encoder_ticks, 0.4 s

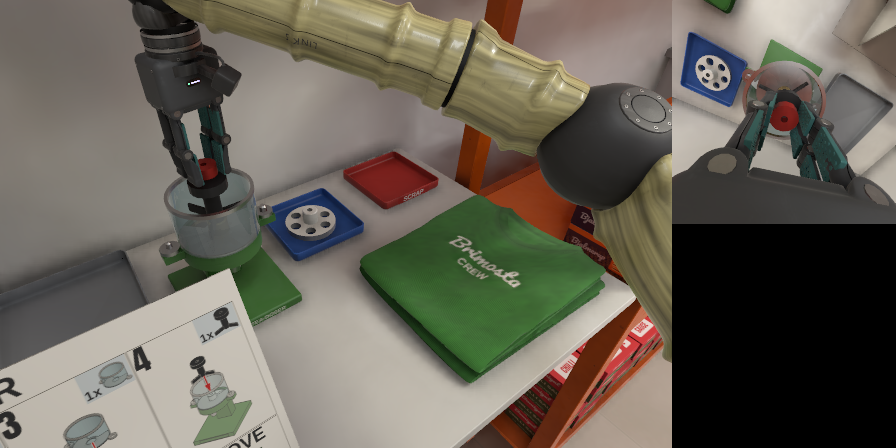R joints 116 10 87 58 112 105 -150, 857 60 257, 0 0 -100, -34 94 0, 30. Torso joints 397. Base. Camera 314 109 558, 71 -32 -63, -43 -90 -2
3372,2158,3036,2705,3318,3240,346,30,397,0,0,2048

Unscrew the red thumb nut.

3368,2159,3044,2705,3314,3242,276,20,398,0,0,2048
